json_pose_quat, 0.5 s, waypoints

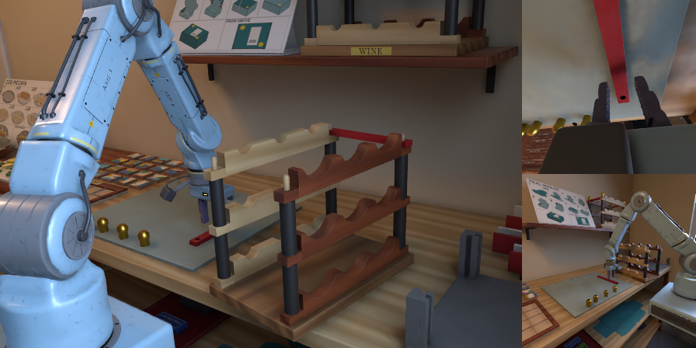R 508 133 49, 1 1 -100, 1 -100 -1, 33. Camera -258 -655 492, 74 60 -30, 61 -79 -6
{"arm": {"position": [0.508, 0.133, 0.049], "rotation": [0.004, -1.000, -0.003, -0.004], "gripper": 0.033}}

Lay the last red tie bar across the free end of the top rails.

{"arm": {"position": [0.508, 0.130, 0.025], "rotation": [0.004, -1.000, -0.010, -0.002]}}
